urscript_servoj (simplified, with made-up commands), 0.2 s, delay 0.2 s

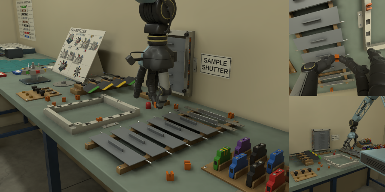R joints 22 33 22 112 -19 38 -73, 666 -47 948, 1 0 -100, 9 100 0, 8, tips 0 -17 175, 30 100 175, 0 15 177, -30 94 176. Torso joints 522. Camera 214 -790 1225, 46 84 -29, 88 -48 0
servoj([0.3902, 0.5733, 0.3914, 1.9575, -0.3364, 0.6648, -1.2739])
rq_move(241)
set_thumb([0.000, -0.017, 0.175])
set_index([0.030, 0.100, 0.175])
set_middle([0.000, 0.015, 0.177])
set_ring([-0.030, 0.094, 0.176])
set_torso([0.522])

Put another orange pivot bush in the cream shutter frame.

servoj([0.3027, 0.4931, 0.4431, 2.1595, -0.3750, 0.5614, -1.2565])
rq_move(255)
set_thumb([0.000, -0.007, 0.172])
set_index([0.030, 0.099, 0.175])
set_middle([0.000, -0.001, 0.171])
